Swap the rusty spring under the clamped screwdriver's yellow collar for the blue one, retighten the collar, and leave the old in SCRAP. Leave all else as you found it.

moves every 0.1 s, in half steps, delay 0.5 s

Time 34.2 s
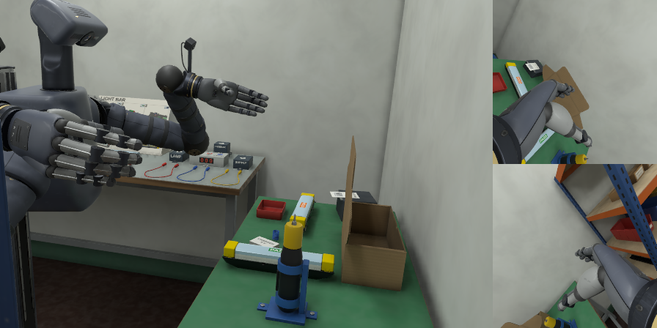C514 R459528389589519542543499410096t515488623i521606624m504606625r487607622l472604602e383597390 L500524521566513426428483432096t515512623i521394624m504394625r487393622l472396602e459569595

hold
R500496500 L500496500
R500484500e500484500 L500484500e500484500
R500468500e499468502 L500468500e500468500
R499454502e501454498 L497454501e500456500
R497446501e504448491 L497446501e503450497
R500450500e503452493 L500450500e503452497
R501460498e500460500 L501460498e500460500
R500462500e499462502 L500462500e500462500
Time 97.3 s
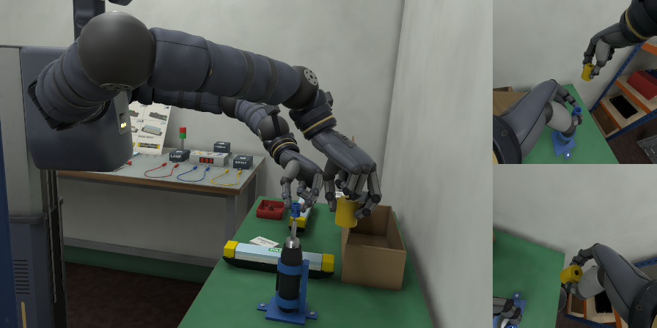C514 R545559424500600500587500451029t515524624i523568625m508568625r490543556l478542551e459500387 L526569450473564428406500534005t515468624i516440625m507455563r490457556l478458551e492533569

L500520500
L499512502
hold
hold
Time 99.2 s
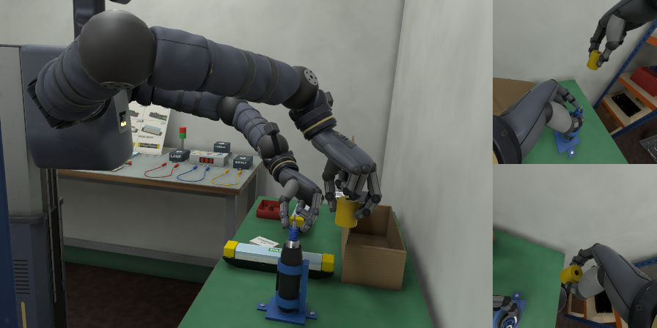C514 R544560424500600500588500452029t515524624i523568625m508568625r490543556l478542551e459499387 L527578452474565428406500534016t515475624i515432626m507456564r490457557l478459551e491537573

R447512570502468501500 L422522568492508503500m500500502r500500502
R462524549500476500500 L433518556494508504500
R479540526499486502500 L453512538497506503500m500500501
R495548509 L472508521
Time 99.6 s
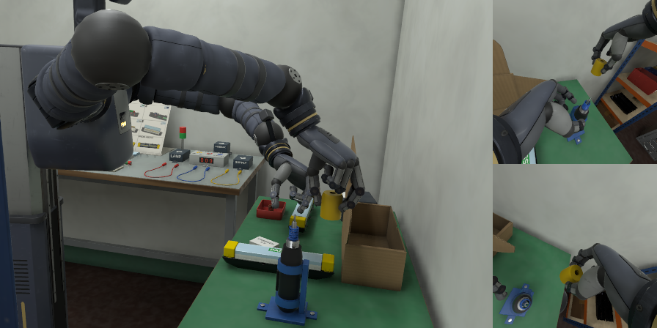C514 R536559435501600500595499468029t515524624i523568625m508568625r490543556l478542551e456499385 L520574468471562427407500537024t515480624i515426626m506456572r490459563l478461557e486537592

R500550500502500501500 L487504510
R501548498e509512504
R501548498 L498502499
R500542500
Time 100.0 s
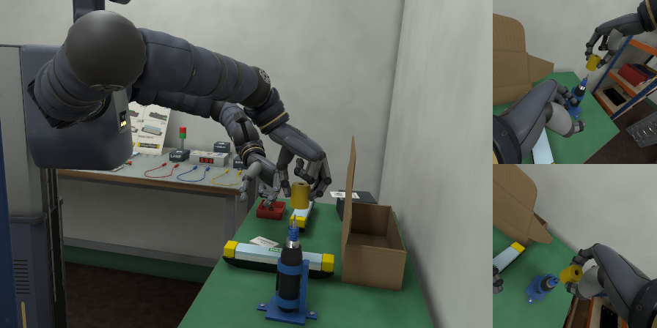C514 R526563448501600500599499488029t515524624i523568625m508568625r490543556l478542551e457501385 L504578482466558426409500542024t515480624i515426626m506457574r490460566l479461559e478543606

R500532500e504526495 L500500500
R500522500e503526497
R499516497
R498512499
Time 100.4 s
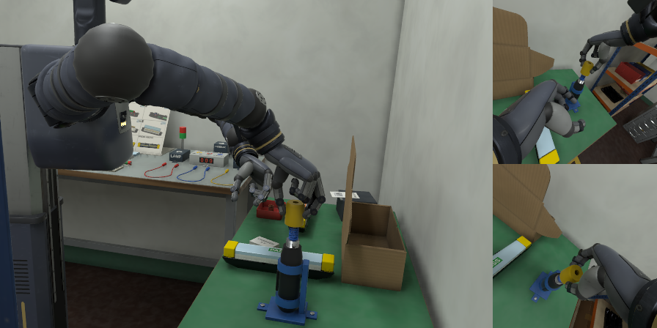C514 R526573449500600500599500489029t515524624i523568625m508568625r490543556l478542551e459504385 L502578484466558426409500542024t515480624i515426626m506457574r490460566l479461559e477543608

hold
R499504502
hold
hold
